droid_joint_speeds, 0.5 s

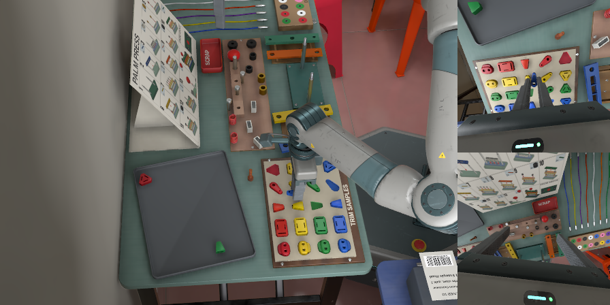R joints 90 4 -100 83 -89 80 -101, 596 85 977, 0 0 -100, 0 -100 0, 128. L joints -28 61 -1 127 50 -82 56, 295 460 776, 0 1 -100, 39 -92 -1, 18. Torso joints 783. Camera 170 1288 2029, 21 -57 -80, -95 -32 -2

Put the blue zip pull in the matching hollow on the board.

[0.00, 0.00, 0.00, 0.00, 0.00, 0.00, 0.00, 0.00, -0.12, 0.12, -0.39, 0.28, -0.36, 0.16, -0.71, 0.89, 0.000]
